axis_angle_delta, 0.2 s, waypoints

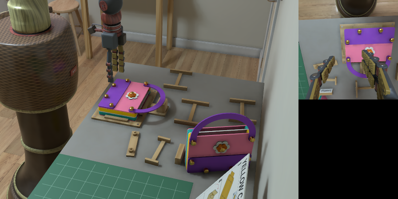R 448 -132 220, 0 0 -100, 1 100 0, 70. Base. Camera 926 -1307 973, -23 79 -57, 96 28 0

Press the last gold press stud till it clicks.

position: 0.0 0.0 0.0; rotation: 0.99 -0.12 0.05 0.7
base: 0.0 -0.1 0.0
